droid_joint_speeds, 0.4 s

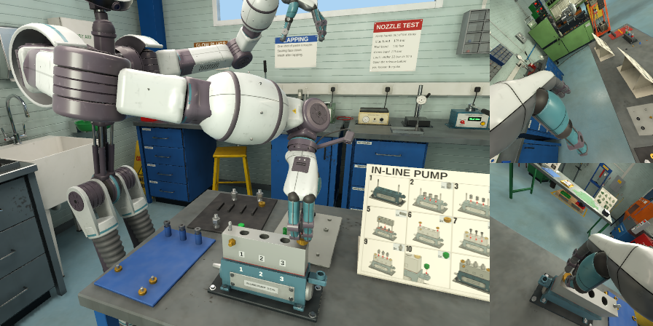R joints 96 32 -100 80 64 -105 137, 776 -250 196, 0 0 -100, 1 -100 0, 7, tips 21 45 153, 34 71 155, 9 73 156. L joints 107 61 -58 106 71 -106 51, 637 371 638, -1 0 -100, -96 -27 1, 119, tips 21 14 152, 30 -130 154, 6 -130 154. Torso joints 557. Base. Camera 873 -817 540, -36 88 -32, 93 37 -3

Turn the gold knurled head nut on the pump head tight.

[0.12, 0.43, -0.16, 0.61, -0.56, 0.97, -1.37, 0.95, 0.000, 0.000, 0.000, 0.000, 0.000, 0.000, 0.000, -0.002, -0.003, 0.01, 0.00, 0.00, -0.02, 0.00, 0.00, -0.01, 0.00, 0.000, 0.000, 0.000, 0.000, 0.000, 0.000, 0.000, 0.000, 0.000, -0.003, 0.000, 0.000, 0.000]
